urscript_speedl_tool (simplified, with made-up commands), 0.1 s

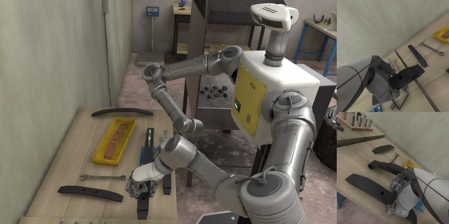R 36 887 988, 0 100 0, -100 0 -2, 50, tips 13 18 134, 25 84 135, 6 84 135, -11 85 131. L -50 726 659, 0 100 0, 100 0 2, 31, tips 14 -25 134, 26 -72 135, 6 -72 135, -11 -46 60. Base. Camera 939, 3 52 86, 100 -5 0

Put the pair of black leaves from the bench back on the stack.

right: speedl(in_tool([0.003, -0.006, 0.074, 0.00, 0.00, 0.00]), a=5)
right: rq_move(132)
right: set_thumb([0.000, 0.000, 0.000])
right: set_index([0.000, 0.000, 0.000])
right: set_middle([0.000, 0.000, 0.000])
right: set_ring([0.000, 0.000, 0.000])
left: speedl(in_tool([0.000, 0.000, 0.000, 0.00, 0.00, 0.00]), a=5)
left: rq_move(216)
left: set_thumb([0.000, 0.000, 0.000])
left: set_index([0.000, 0.000, 0.000])
left: set_middle([0.000, 0.000, 0.000])
left: set_ring([0.000, 0.000, 0.000])
set_base([0.000, 0.000, 0.00])
